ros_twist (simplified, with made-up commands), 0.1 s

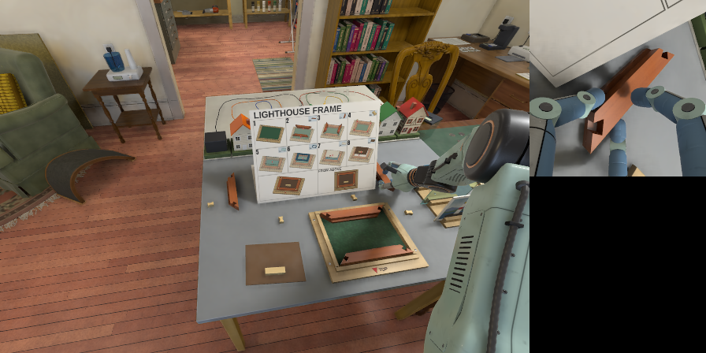R 566 -359 28, 67 -4 -74, 33 -88 34, 32, tips 0 -24 147, 21 12 147, -21 12 147. Base. Camera 53 197 659, 69 -11 -72, -17 -99 0

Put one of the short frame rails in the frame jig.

twist: {linear: {x: 0.000, y: 0.000, z: 0.000}, angular: {x: 0.00, y: 0.00, z: 0.00}}
gripper: {position: 0.020}
thumb: {thumb_x: 0.000, thumb_y: 0.051, thumb_z: -0.019}
index: {index_x: -0.056, index_y: -0.032, index_z: -0.025}
middle: {middle_x: 0.058, middle_y: -0.034, middle_z: -0.028}
cmd_vel: {linear: {x: 0.000, y: 0.000}, angular: {z: 0.00}}
